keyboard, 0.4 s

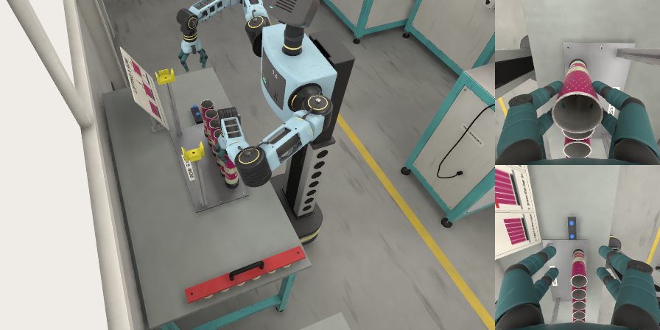R -241 1008 1292, 0 100 0, 93 0 36, 59, tips 19 -38 131, 19 38 131, -19 38 131, -19 -38 131. L -69 1122 859, 0 100 0, -93 0 -36, 39, tips 19 27 130, 19 -28 131, -19 -27 131, -19 27 131. Base. Camera 2079, 0 81 59, 100 0 0

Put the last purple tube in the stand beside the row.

L> f23 x15 thumb 0 4 1 index 0 -5 2 middle 0 -5 2 ring 0 5 2
